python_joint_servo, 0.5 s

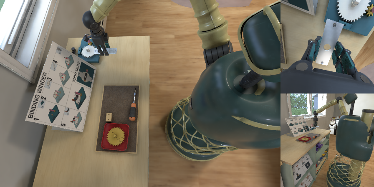R joints 152 33 13 108 -44 -56 26, 694 -349 853, 1 0 -100, -3 -100 0, 43. Torso joints 405. Base. Camera 395 269 1668, 8 -37 -93, -100 -2 -8
arm.servo_j([2.660, 0.572, 0.224, 1.881, -0.760, -0.977, 0.454])
arm.gripper.move(0.043)
torso.move(0.405)
base.move(0.000, 0.000, 0.000)

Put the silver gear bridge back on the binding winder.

arm.servo_j([2.445, 0.553, 0.309, 1.538, -0.718, -1.077, 0.306])
arm.gripper.move(0.034)
